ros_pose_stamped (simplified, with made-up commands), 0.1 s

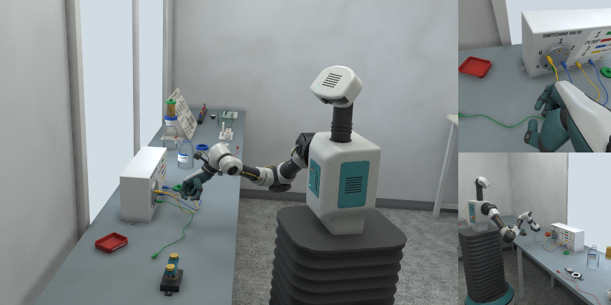R 442 -345 132, 22 42 -88, 60 -77 -22, 9, tips 17 30 106, 18 64 108, 6 43 74, -10 40 66, -21 39 59. Base. Camera 660 1296 896, -21 -93 -32, -98 20 5
pose: {position: {x: 0.4420, y: -0.3447, z: 0.1325}, orientation: {x: -0.923, y: -0.295, z: -0.174, w: 0.174}}
gripper: {position: 0.0085}
thumb: {thumb_x: 0.0174, thumb_y: 0.0301, thumb_z: 0.1061}
index: {index_x: 0.0177, index_y: 0.0638, index_z: 0.1075}
middle: {middle_x: 0.0064, middle_y: 0.0434, middle_z: 0.0736}
ring: {ring_x: -0.0098, ring_y: 0.0403, ring_z: 0.0656}
little: {little_x: -0.0211, little_y: 0.0386, little_z: 0.0593}
base: {forward: 0.0000, left: 0.0000, turn_left: 0.000}

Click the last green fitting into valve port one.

pose: {position: {x: 0.4431, y: -0.3458, z: 0.1314}, orientation: {x: -0.924, y: -0.294, z: -0.173, w: 0.174}}
gripper: {position: 0.0086}
thumb: {thumb_x: 0.0174, thumb_y: 0.0300, thumb_z: 0.1061}
index: {index_x: 0.0177, index_y: 0.0636, index_z: 0.1079}
middle: {middle_x: 0.0064, middle_y: 0.0435, middle_z: 0.0739}
ring: {ring_x: -0.0099, ring_y: 0.0403, ring_z: 0.0656}
little: {little_x: -0.0207, little_y: 0.0386, little_z: 0.0593}
base: {forward: 0.0151, left: 0.0518, turn_left: 0.000}
